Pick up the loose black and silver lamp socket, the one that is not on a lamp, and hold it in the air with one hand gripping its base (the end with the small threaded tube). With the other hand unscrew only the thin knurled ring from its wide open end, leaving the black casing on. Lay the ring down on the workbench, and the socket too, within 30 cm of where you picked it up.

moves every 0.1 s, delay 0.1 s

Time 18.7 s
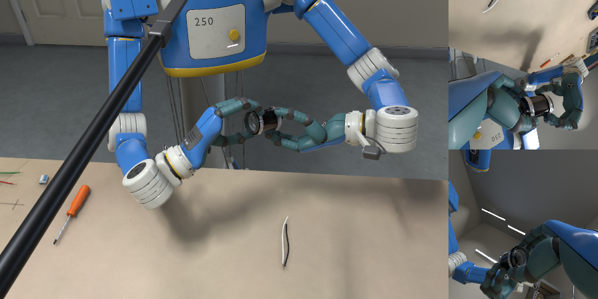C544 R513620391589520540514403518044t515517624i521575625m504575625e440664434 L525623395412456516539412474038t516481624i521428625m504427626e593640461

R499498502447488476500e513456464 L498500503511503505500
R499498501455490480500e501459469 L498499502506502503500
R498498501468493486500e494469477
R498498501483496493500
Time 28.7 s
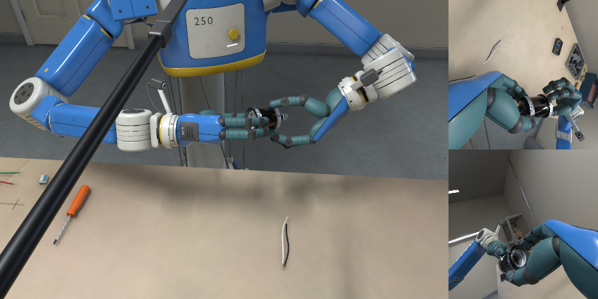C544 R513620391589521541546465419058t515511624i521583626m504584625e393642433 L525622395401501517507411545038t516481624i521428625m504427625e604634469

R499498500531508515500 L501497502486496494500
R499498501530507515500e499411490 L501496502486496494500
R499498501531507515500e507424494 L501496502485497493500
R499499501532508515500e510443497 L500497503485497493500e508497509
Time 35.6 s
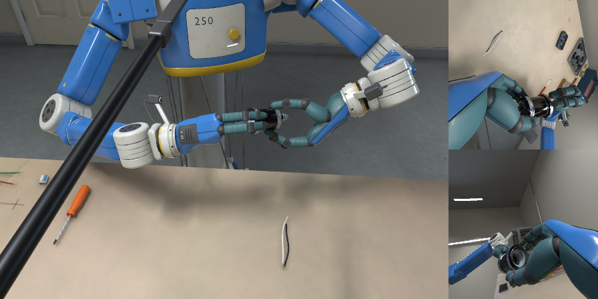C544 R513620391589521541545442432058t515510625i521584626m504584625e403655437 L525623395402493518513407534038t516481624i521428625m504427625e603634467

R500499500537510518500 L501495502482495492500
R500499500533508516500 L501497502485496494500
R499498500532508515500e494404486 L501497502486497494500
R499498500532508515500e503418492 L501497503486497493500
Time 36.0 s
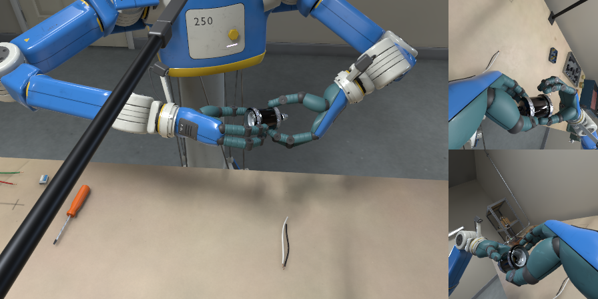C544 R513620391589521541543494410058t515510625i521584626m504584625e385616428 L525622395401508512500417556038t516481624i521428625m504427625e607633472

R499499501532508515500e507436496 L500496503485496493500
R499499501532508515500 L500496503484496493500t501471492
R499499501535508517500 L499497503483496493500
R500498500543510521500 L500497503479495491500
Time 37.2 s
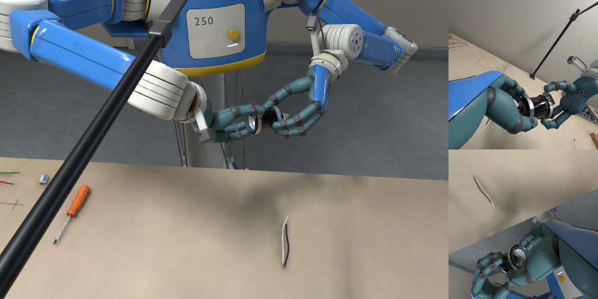C544 R513620390589521539463585538058t515510625i521584626m504584625e411579413 L525622396412538473467489594038t515481624i521429625m504427625e613638485

R499500501531506514500
R499499502516503507500 L499499502
L499498503499500500500
hold
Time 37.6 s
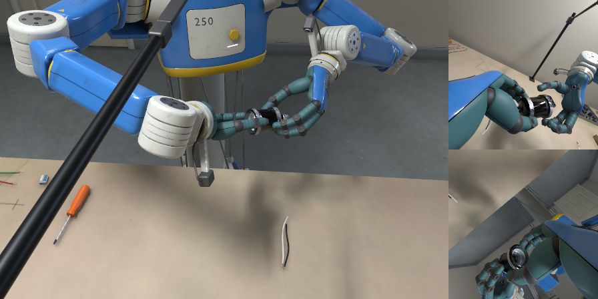C544 R513620390589521540455557569058t515510625i521584626m504584625e419588408 L525622396412539472466492594038t515481624i521429625m504427625e612638485

hold
R499499501496500498500t500503500i500498500m500498500 L500499500502500501500
R500499501490498495500t500505500i500490500m500495500 L500499500505501502500
R499498501473494487500i500495500 L500499500510502505500e502489494
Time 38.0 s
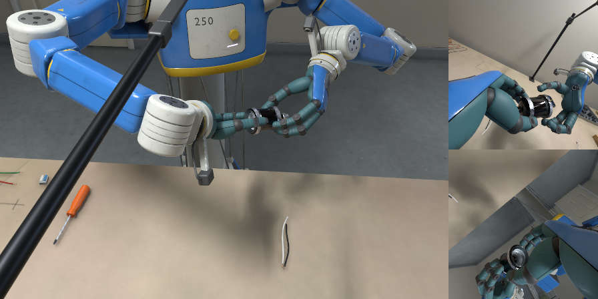C544 R513620390589521540456560567056t516512625i521582626m504583625e419588409 L525622396412538472466491594038t515481624i521429625m504427625e612639486

R499498501455490480500t500504500i500499500m500495500 L500499500515503507500
R498498502444487475500t500504500m500495500 L500499499520504509500
R498498502441486473500t499504500m500495500e458495520 L500499499524505511500
R499498501442487473500t499500500i500499500m500499500 L500499499526506512500
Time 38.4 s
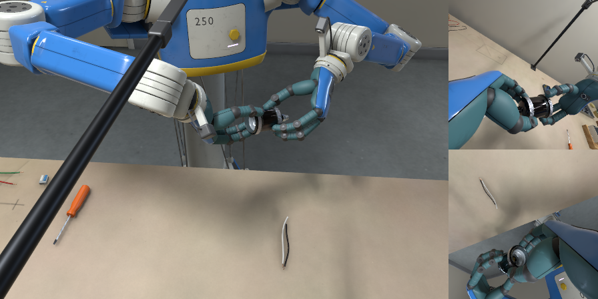C544 R513620391589521540472595513047t516516625i521579626m504577626e409586413 L525622396407534484473467590038t515481624i521429625m504427625e613634483

R499499500442487473500t500511498i499492499m500497499 L500500498527506513500
R499499500443487473500t502522495i499485497m501493497 L500501498527506513500
R499499500443487473500t503529492i499482496m501490497e470518519 L500501498527506513500
R499498501445487474500t502526494i500484497m501491498 L500501499526507512500
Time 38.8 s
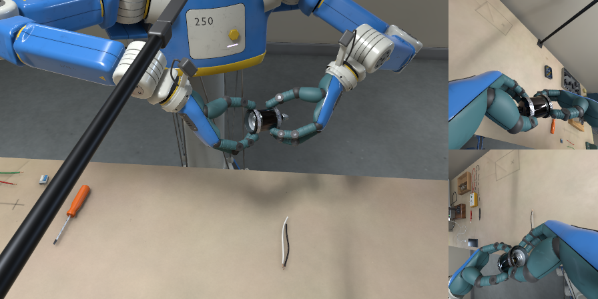C544 R513620390589521540505584446044t515518624i521577625m504576625e393588422 L525622395402522500486437576038t515481624i521429625m504427625e611632477

R499498501447488475500i500484497m500490498 L500501500525506512500
R500499501453489478500t501523495i499485497m500491498 L500501500522505510500
R501500501460491481500t501520496i499487498 L500501500519504509500
R501500501466492483500t501518496i499489498m501493498 L500500500516504508500
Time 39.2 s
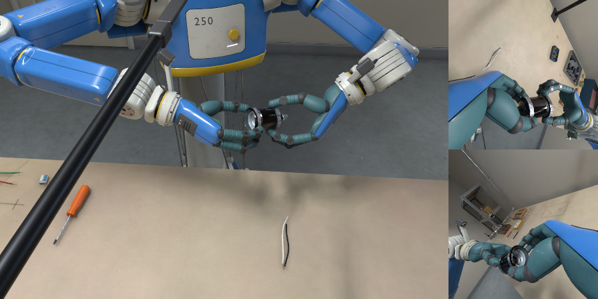C544 R513620391589522541538514409043t516518624i522576625m503576625e385600427 L525622395401503514504412548038t515481624i521429625m504427625e607632471

R501500501466492483500t501516497i499490499m501494499 L500500501516504508500t504471492i498518495
R500499500463491481500t501515497 L499500501518504508500
R499500499461490480500i499491499 L499501501519505509500
R499500500458489478500t501514498e572589525 L499502501520505510500
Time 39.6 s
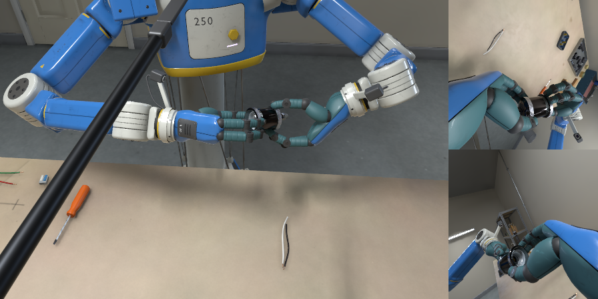C544 R513620391589522540546461420043t516518624i521576626m504576625e390638433 L525622395402488518516405525038t516481624i520428625m504427625e604633468

R501500501454488477500 L500502501522505511500
R501499501450488476500 L501501501524505511500
R501499501445487474500 L500501502526506512500
R500499501443487473500e559491474 L499501502525506512500t501471492
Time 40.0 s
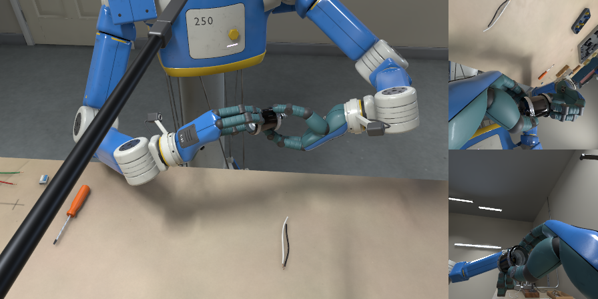C544 R512620390589521540535412469044t516518625i521576626m504576625e418665439 L525623395407469518531405494038t517481624i520428625m504427625e599636464

R500499502441486473500 L499502502524506511500
R500498502441486473500 L499501502520505509500
R500498502441486474500t500514498m500495499 L498500503515504507500
R499497502446488476500e524457466 L498499503510503505500
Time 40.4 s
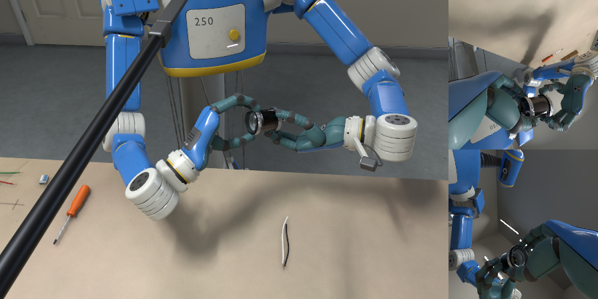C544 R513620390589520540498412547044t516518625i521576626m504576625e439659428 L525623395413451512542417463038t516481624i520428625m504427625e594639461

R499497502456490481500e510462473
R499498501469493487500i500492499e500471480
R498498501484496494500
hold
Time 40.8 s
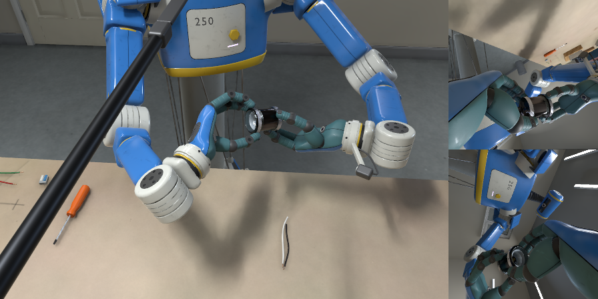C544 R513620390589520540473451583044t516518625i521576626m504576625e445646418 L525623395415448510544421457038t516481624i520428625m504427625e593640461

hold
hold
Rt500508499i500495499m500497499
R500499501501501501500t500501500i500499500m500499500
R500499501505502502500t500498500i500502500m500502500 L500498502498500499500
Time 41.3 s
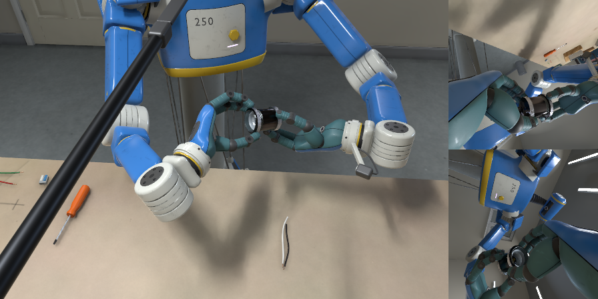C544 R512620390589521541473453584044t516517625i522577626m504576625e444644417 L525623395415448510544421457038t516481624i520428625m504427625e593640461

R499498502511503505500t500496500i500504500m500504500 L500498502496499498500t500471492
R499498502528507513500t500493500i500507500m500508500 L500497501491498495500
R499499502544510521500t499494500i499506500m500506500e479530521 L500496500486496493500
R499499501555513525500t499497500i499503500 L500495500480495491500
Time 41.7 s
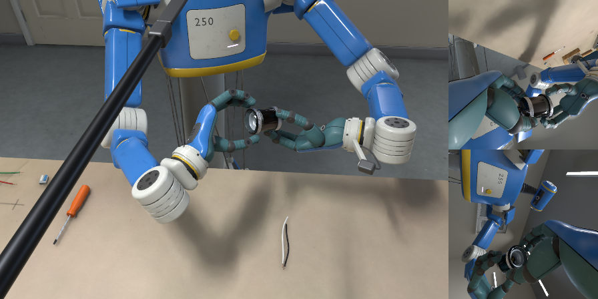C544 R513620390589521540481437576053t516513625i522581626m504580625e443648419 L525624395414451512542417462038t515481624i520428625m504427625e594639461

R499498501558514526500 L500495501476494489500
R499498502559514526500i500499500e457531535 L500495502473494487500
R499499502558514526500 L500495502472494487500
R499499502558514526500e438502522 L500494501472494488500
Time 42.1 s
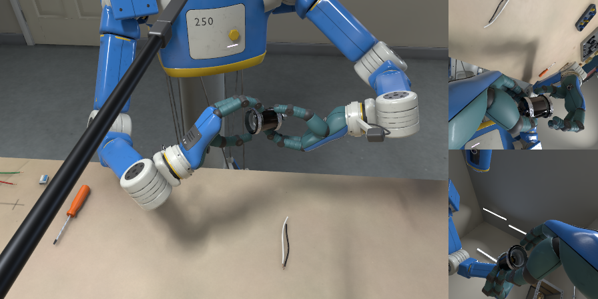C544 R513620390589521540523403500059t515510625i521584626m504584625e429662432 L525623395406471518529404498038t514481624i520428625m504427625e598636463

R499499501558514526500 L500495501473494488500
R499499502553513524500e425453496 L500495502475494488500
R500498502550512523500 L500496502477494489500
R500498502544511520500e441400475 L501496502479495491500
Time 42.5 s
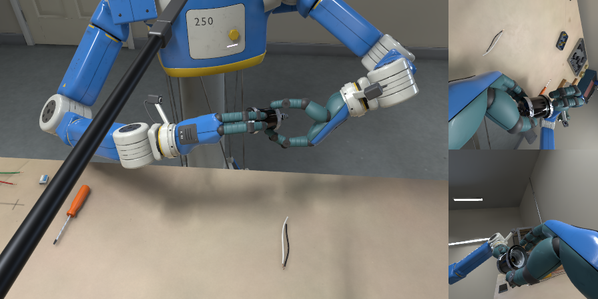C544 R513620391589521541545442432059t515510625i521583626m504584625e403656437 L525622395402494517512407534038t514481624i520428625m504427625e604634468

R500499501538509518500 L501496502482496492500
R500499500534509516500 L501496502484496493500
R500498500532508515500e493403486 L501497502485496493500
R499498500532508515500e502418493 L501497503485496493500t503471492i500517495e508497510
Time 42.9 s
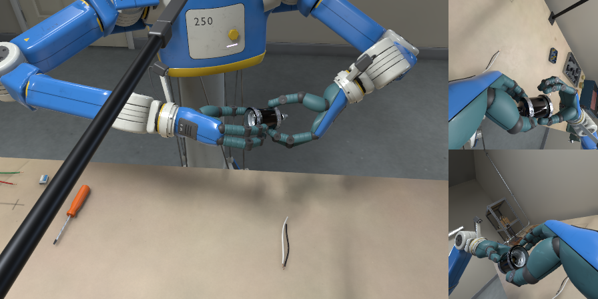C544 R513620391589521541543494410059t515510625i521583626m504584625e385616428 L525622395401508511500417556038t514481624i520429625m504427625e607633472

R499499501533508516500e507438496 L500496503484496493500
R499499501533508516500 L499496503484496493500
R499499501538509518500 L499497503482496492500
R500499500546511522500 L500497503478495490500
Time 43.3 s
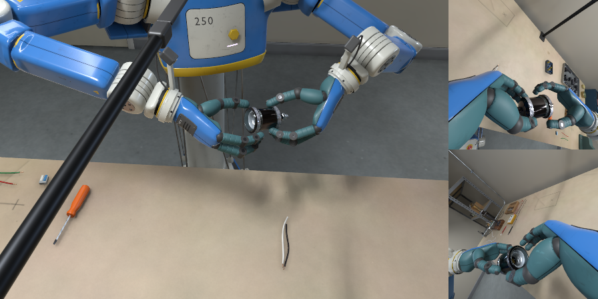C544 R512620391589520540529542414059t515510625i521583626m504584625e387590426 L525622395402519503489432572038t514481624i521429625m504427625e610632476

R500499501554513526500e527473486 L500497504475494489500
R501499502557513527500 L500496504473494488500
R501498502558513527500 L499497504473494488500
R501498502558513527500e543492477 L499497504476495489500
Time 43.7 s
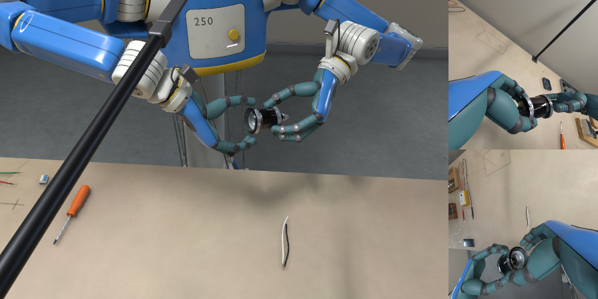C544 R512620390590520540495593464059t515510625i521583626m504584625e395580422 L525622396406532486474463589038t514481624i521429625m504427625e613633481

R500498502557513527500e544504476 L499498503481496491500
R500498502558513527500e545521474 L499498503485496493500
R500500502552511524500e538531478 L499499502490497496500
R499500501542509519500e531529483 L499499501495499498500t504471492
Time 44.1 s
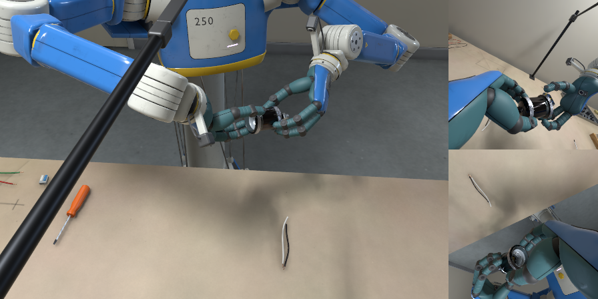C544 R513620390590521540462583542059t515510625i521583626m504584625e411581413 L525622396412538472466490594038t514481624i521429625m504427625e614636485

R499499501528506513500 L499498501
R499499502513503506500
hold
R499499503500500500500
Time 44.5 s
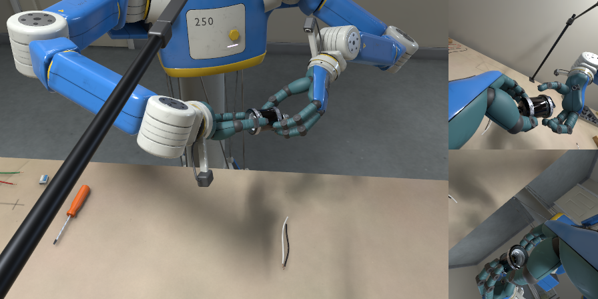C544 R513620390589521540456557569059t515510625i521583626m504584625e419589408 L525622396412538471466492594038t515481624i521429625m504427625e613637486

hold
Rt500503500i500496500m501495500
R500499500497499498500t500510500 L500499500501500501500
R500498501491498496500i500495500m500495500 L500499501504501502500
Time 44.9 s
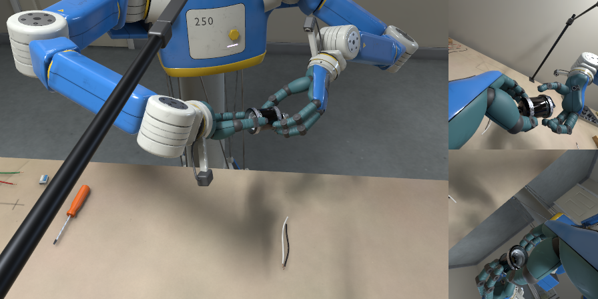C544 R513620390589521540456557569055t515511625i521581626m504581626e419589408 L525622396412538471466492594038t515481624i521429625m504427625e613637486

R499498502474494488500t500504500i500495500m500495500 L500499500509502504500
R498498502456490480500t500499500i500499500m500499500 L500498500514503506500
R498498502445487474500t500509498i500493499m500497499 L500499499519504509500
R498498501442487473500t501522495i500487497m500494498 L500499499523505511500
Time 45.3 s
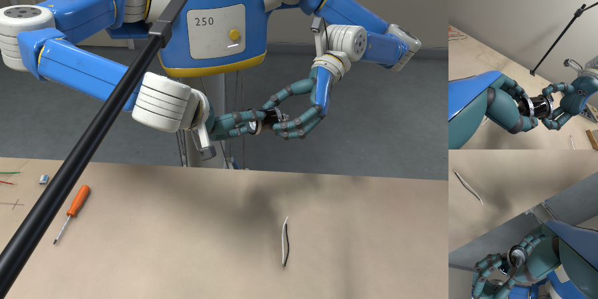C544 R513620390589521540464587535047t515516625i521578626m504578626e413587411 L525622396409536479470477592038t515481624i521429625m504427625e614635484

R498499501442487473500t502530492i499482496m500491497e459501521 L500500498526506512500
R499499500443487474500t502527493 L500500498527507513500
R499499500442487473500t503527493i499481496m500490498 L500500499528507513500
R499499500442487473500t503526493i499482496m501491498 L500500499528506513500
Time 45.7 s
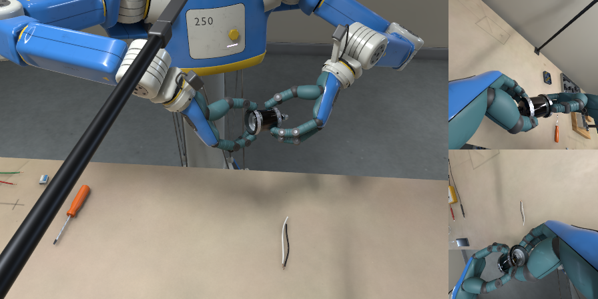C544 R513620390589521540499590456043t515519624i521577625m504576625e397587419 L525622395403524498484442580038t516481624i521428625m504427625e613632479

R499499501444487474500t503524494i500483497m501492499e474522517 L500500499526506512500
R499499501447488475500t502521495i500486498m501494499 L499501500525506512500
R500499502452489477500t501519496i499487498 L500501500523506511500
R501500501459490480500t501517497i499488498m500494499 L500502500520505509500
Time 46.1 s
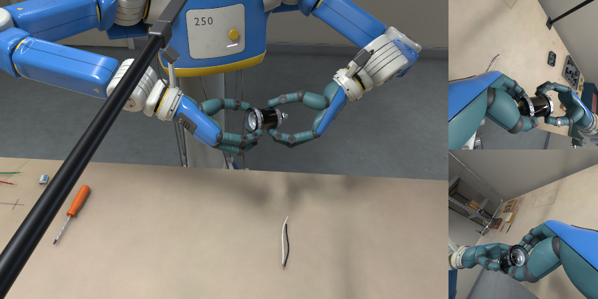C544 R512620391589521541533531411043t515519624i522577625m504576625e386595426 L525622395401506511501416554038t516481624i521428625m504427625e609631473

R501500501464491482500t501516497 L500501500517504508500
R501500501464491482500i499489498m500495499 L499501500517504508500
R499499501462492481500t502516497 L499501501518504508500
R499500500460491480500 L499501501519504509500
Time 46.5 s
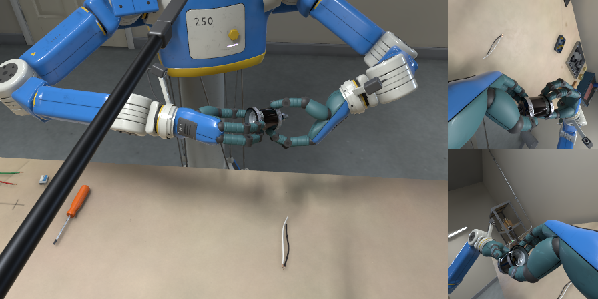C544 R513620391589522541545475414044t515518624i521577625m504576625e387628430 L525622395402491517514406532038t515481624i521429625m504427625e605633469

R500500501457490479500e570586524 L500502501520505509500
R501499501454489478500t501517497m501494499 L500502501522505510500
R501499501449488476500 L500502502524506511500
R501499501445487474500 L500502502526506512500
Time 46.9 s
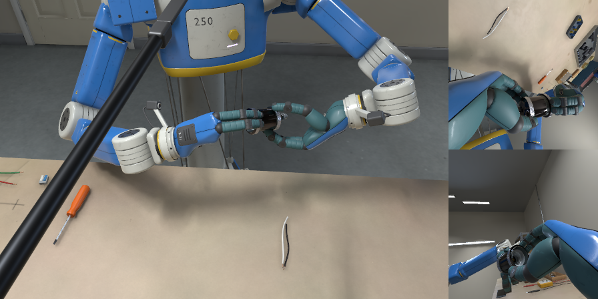C544 R512620390589521540540422452044t515518624i521577625m504576625e411663439 L525623395405474518527404503038t516481624i521429625m504427625e601634465

R501498502442486473500e559490474 L500502502526506512500
R500498502441486473500 L499501502524505511500
R499498502441486473500 L499501503520505509500
R499498502441487474500 L498500503515504507500
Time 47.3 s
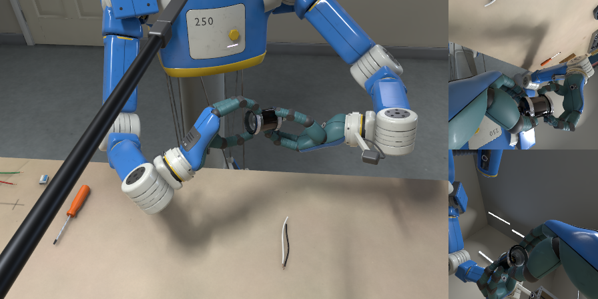C544 R512620390589520540509404528044t515518624i521577625m504576625e435662432 L525623395412454513540414468038t516481624i521429625m504427625e596638462

R499498502445488476500e524457467 L499499502510502505500
R499498502456490481500e510462473 L499499502505501502500
R499498502470492487500e501471481
R498498502485496494500 L499498502
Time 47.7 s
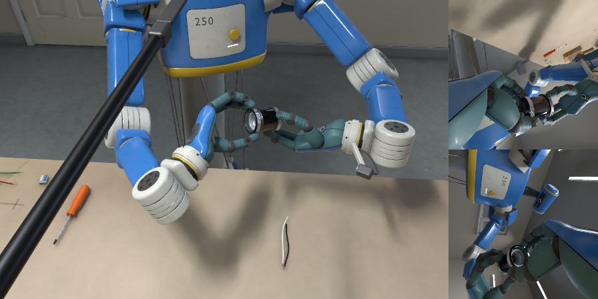C544 R513620390589520540476445580044t516518624i521577625m504576625e445648419 L525624395415448509544421457038t516481624i521429625m504427625e593640461

hold
hold
hold
Rt500511498i500493499m500497499
R500499502501501501500t500502500i500499500m500499500
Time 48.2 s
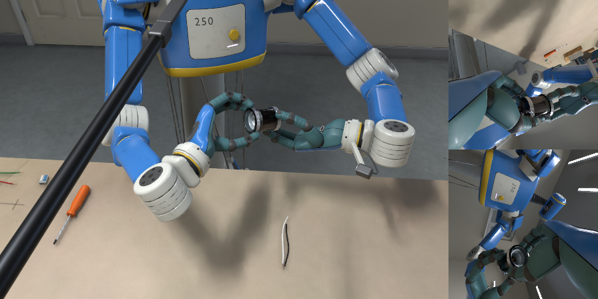C544 R512620390589521540473453584044t515518624i521577625m504576625e444644417 L525623395415448509543421457038t516481624i521429625m504427625e593640461

R499499502505501502500t500498500i500502500m500502500 L500498501498500499500
R499499501511503505500t500497500i500504500m500504500 L500498501495499498500
R500498501528507513500t500493500i500507500m500507500 L500497501490498496500
R500499502545511521500t500493500e479531521 L500497501485496494500
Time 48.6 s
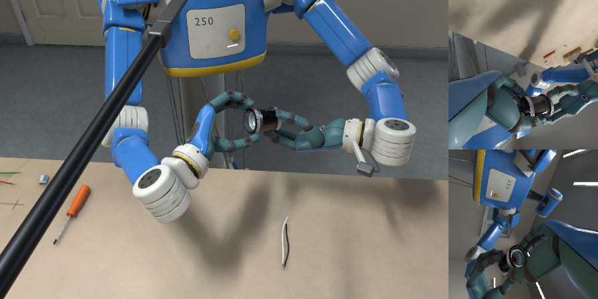C544 R512620390589521540478443579050t515515625i521580625m504579626e444646418 L525623395414450511542418461038t516481624i521429625m504427625e594639461

R499499502555513525500t500496500i500502500 L500495501480495491500t501471492
R498498502558513526500t500499500m500501500 L499495501476494489500
R498498502558513526500e457530534 L500494501474494487500
R499499502558514526500t500501500 L500495501473494487500
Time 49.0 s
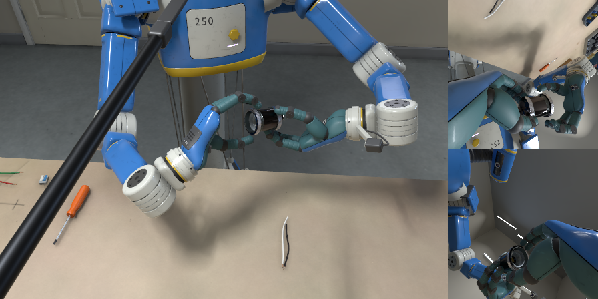C544 R512620390589522540514403520059t515510625i521584625m504584625e434659428 L525623395408465517533406488038t516481624i521429625m504427625e597637463

R499499501558514526500e438502523 L500494501472493487500
R499499501558514526500 L500495501472493488500
R499498502553513524500e425453496 L500495502475494489500
R500498502549512523500 L500496502477495489500e513493511
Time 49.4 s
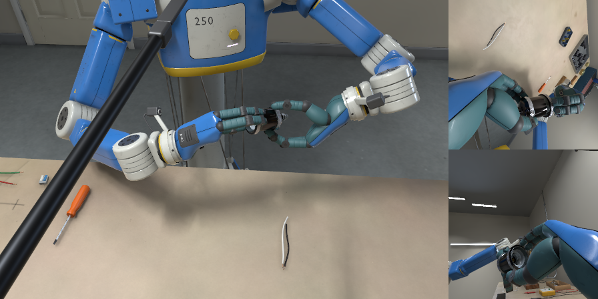C544 R512620390589521541543429445059t515510625i521584625m504584625e410660437 L525623395402488517516405527038t515481624i521429625m504427625e603633467

R501498502543511520500 L500496502480495490500
R500499501538510518500 L501496502482496492500
R500499501535509516500 L501496502484496493500
R499499500533508515500e492403487 L501496502485496494500
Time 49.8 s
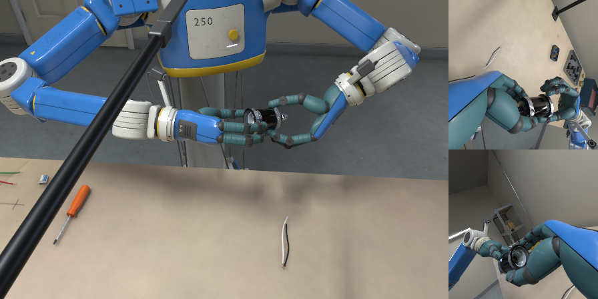C544 R513620391589521541545483412058t515510625i521584625m504584625e387627430 L525622395401505512502414552038t515481624i521429625m504427625e608631471

R499498500533508515500e503419492 L501497503484496493500
R499498501533508516500e509436495 L501497503484497493500
R499499501534508517500 L500497503484497493500
R499499501539510519500 L499496503482496492500
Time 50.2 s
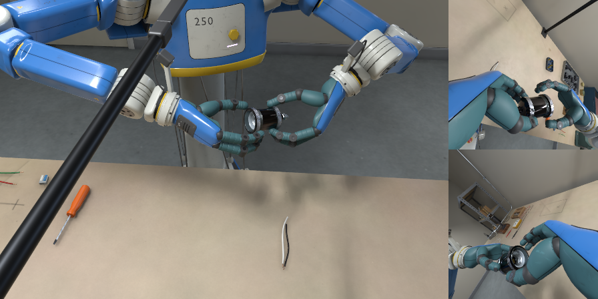C544 R512620391589520541534531411058t515510625i521584625m504584625e386594427 L525622395401516505492428569038t515481624i521429625m504427625e611631475

R500499500548512523500 L499497503477494490500
R501498501554513526500 L499497504474494488500
R501498502557513527500 L500497504472494487500
R501498502558513527500 L500497504474494488500
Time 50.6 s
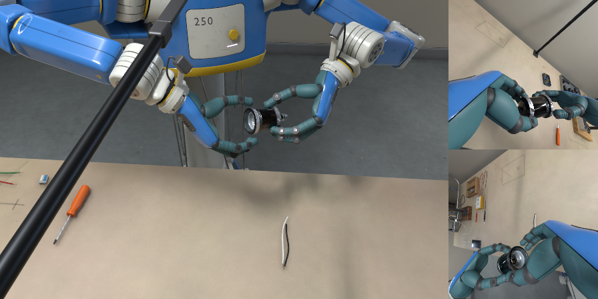C544 R512620390590520540504585448058t515510625i521584625m504584625e392582424 L525622396405529491478455586038t515481624i521429625m504427625e613631480

R500499502558513527500 L499497504476494490500
R500499502558513527500 L498498503481495492500
R500499502557513526500e544520475 L499498502486497494500
R500499502551511523500 L499498502491498496500
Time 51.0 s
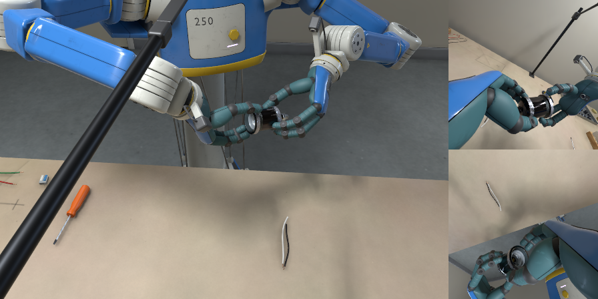C544 R512620390590521539468591526058t515510625i521584625m504584625e407580415 L525622396410536474467486593038t515481624i521429625m504427625e614634485

R499500501540508518500 L499499502495499498500
R499499501526505512500
L499498502
hold
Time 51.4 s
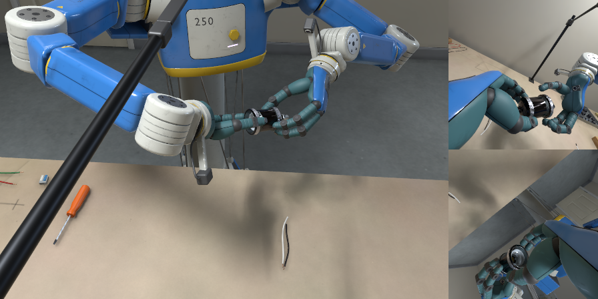C544 R512620390589521540456558568058t515510625i521584625m504584625e419587409 L525622396412537471466493594038t515481624i521429625m504427625e614637486

R499498502500500500500
hold
hold
R500499501496499498500t500505500i500495500m500495500 L500498501502500500500
R500499502490498495500 L500498501505501502500
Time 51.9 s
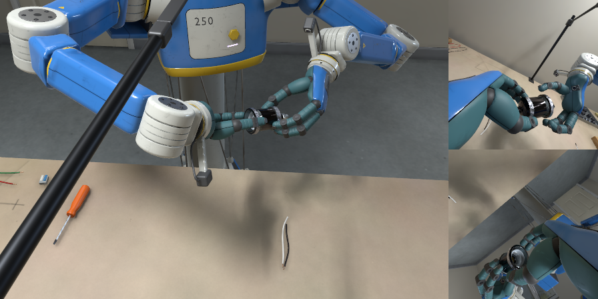C544 R512620390589521540456557569058t515510625i521584625m504584625e419587409 L525622396412537471466492594038t515481624i521429625m504427625e614636486

R499499502472494487500i500495500m500495500 L500498500510502504500
R499499502455490479500t500504500i500495500m500495500 L500499499514503507500
R498498501444487474500t500504500i500495500m500495500 L500499499520505509500
R498498501443487474500t500499500i501500500 L500499499523506511500
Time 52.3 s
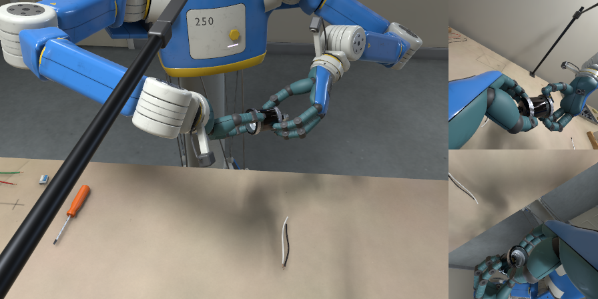C544 R513620390589520540462583542048t515515625i521578625m504577626e412585411 L525622395409535477469479593038t515481624i521429625m504427625e614634485

R498498501442487474500t500510498i500495499m500497499e458500522 L500500499526506512500
R499498501443487473500t501522496i500488498m500495498 L500501498527506512500
R499498500442487473500t502530492i499482496m500492497 L500501498528506513500
R499499500443487473500t502527493m500491497 L500501499527506513500
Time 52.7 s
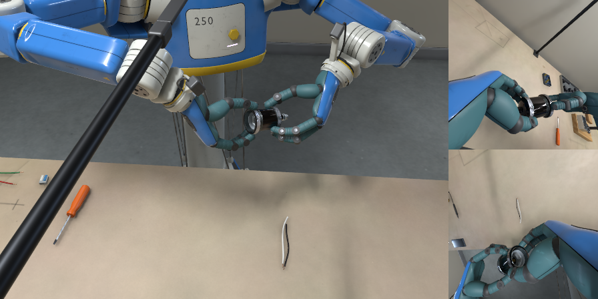C544 R512620390589521540495593463044t515517624i521576625m504576625e396585420 L525622395403525495482445582038t515481624i521429625m504427625e613630479

R499499501445487474500t502526494i499481496m501489497e475522516 L500501499526506512500
R499500501449488476500t502523495i499483497m501490498 L500501499524506511500
R500500501455490478500t502521495i499485497m501491498 L500501500522506510500
R501500501461491481500t502518496i499487498m500493498 L501501500519505509500
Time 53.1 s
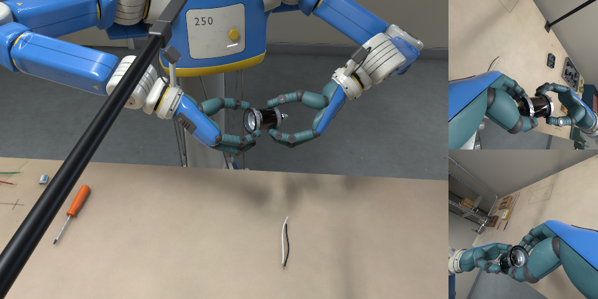C544 R512620390589521541531539413043t515518624i521576625m504575625e386594426 L525622395401508510499418558038t515481624i521429625m504427625e610630473

R501500501465492483500t501515497i499489498 L500500500516504508500
R500499501465492483500t501514498i499490499m500494499 L500500500516503508500
R499500501464491482500 L499501501518504508500
R499500500461491480500t501516498 L499501501519504509500
